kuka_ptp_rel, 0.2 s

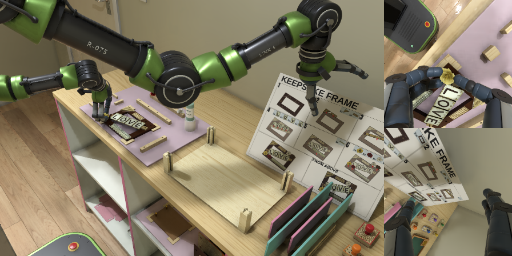R joints 30 48 68 0 -112 0, 721 -590 328, 61 -35 -71, 61 -36 71, 126, tips 0 -75 146, 12 74 147, -12 74 147. L joints -26 -11 106 -37 -77 -113, 414 128 30, 0 0 -100, 79 61 1, 17, tips 0 18 128, 12 -17 130, -12 -15 131. Torso joints 716. Base. Camera -78 -876 769, 56 58 -60, 73 -69 1

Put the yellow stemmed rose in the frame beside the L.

L: GRIP(2.3)
